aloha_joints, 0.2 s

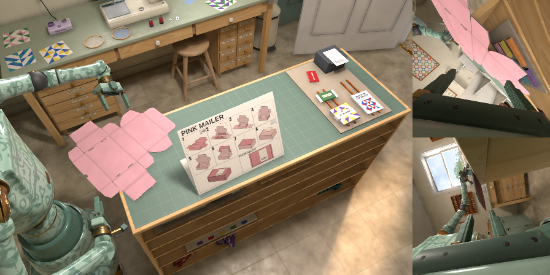R joints -11 35 -22 94 151 -72 -8, 282 -126 6, 17 99 0, -1 0 -100, 35. L joints 44 43 -39 58 153 -100 149, 511 266 81, 2 -92 -39, 80 25 -55, 110. Torso joints 348. Base. Camera 466 -852 1220, 24 54 -81, 89 -45 -4
[0.772, 0.751, -0.674, 1.016, 2.677, -1.747, 2.594, 1.00, -0.188, 0.616, -0.376, 1.644, 2.641, -1.259, -0.136, 0.32, 0.348, 0.000, 0.000, 0.000]

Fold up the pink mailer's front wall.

[0.772, 0.757, -0.680, 1.029, 2.671, -1.737, 2.616, 1.00, -0.191, 0.611, -0.374, 1.645, 2.632, -1.252, -0.145, 0.32, 0.348, 0.000, 0.000, 0.000]
